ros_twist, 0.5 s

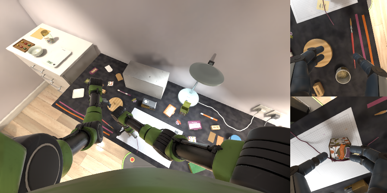R 321 113 58, 2 3 -100, 74 67 3, 48, tips 0 -33 130, 12 32 131, -12 32 131. L 472 311 109, -15 -23 -96, -65 75 -8, 73, tips 0 45 145, 12 -45 147, -12 -45 147. Base. Head 0 62. Camera 99 2 1015, 47 0 -88, 0 -100 0

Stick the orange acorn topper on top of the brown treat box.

right_twist: {linear: {x: -0.012, y: -0.013, z: 0.010}, angular: {x: 0.05, y: -0.03, z: 0.00}}
right_gripper: {position: 0.072}
right_thumb: {thumb_x: 0.000, thumb_y: -0.020, thumb_z: 0.026}
right_index: {index_x: 0.000, index_y: 0.020, index_z: 0.029}
right_middle: {middle_x: 0.000, middle_y: 0.019, middle_z: 0.027}
left_twist: {linear: {x: 0.000, y: 0.000, z: 0.000}, angular: {x: 0.00, y: 0.00, z: 0.00}}
left_gripper: {position: 0.073}
left_thumb: {thumb_x: 0.000, thumb_y: 0.000, thumb_z: 0.000}
left_index: {index_x: 0.000, index_y: 0.000, index_z: 0.000}
left_middle: {middle_x: 0.000, middle_y: 0.000, middle_z: 0.000}
cmd_vel: {linear: {x: 0.000, y: 0.000}, angular: {z: 0.000}}
head: {pan: 0.00, tilt: 0.00}
